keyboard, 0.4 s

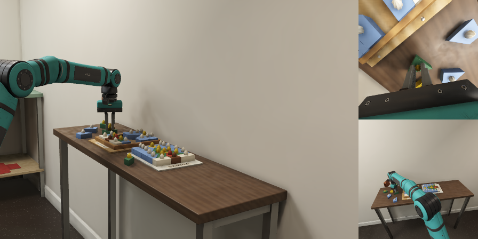R -305 401 1846, 0 100 0, -98 0 -19, 14. Camera 437, 0 19 98, 100 -3 0

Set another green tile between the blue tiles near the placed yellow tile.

> d7 r37 s8 q7 x7
